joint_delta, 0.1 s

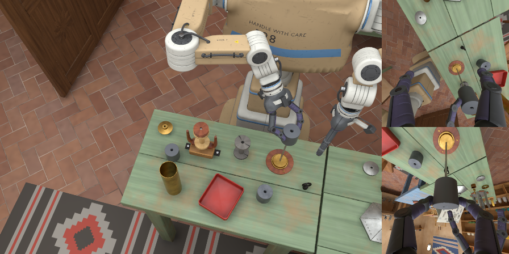R joints 100 3 -89 116 -67 -28 60, 361 76 240, 41 52 -75, -77 64 1, 45, tips 0 -30 146, 0 32 147. L joints 130 25 -115 117 -68 28 -24, 346 200 251, 0 0 -100, 92 -40 0, 126, tips 0 75 146, 0 -74 147. Torso joints 527. Base. Camera 936 -16 1292, -43 -18 -88, -27 96 -6

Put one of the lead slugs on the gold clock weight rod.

R457502454495542448465485t500530488i500455479 L501500500500500501500500
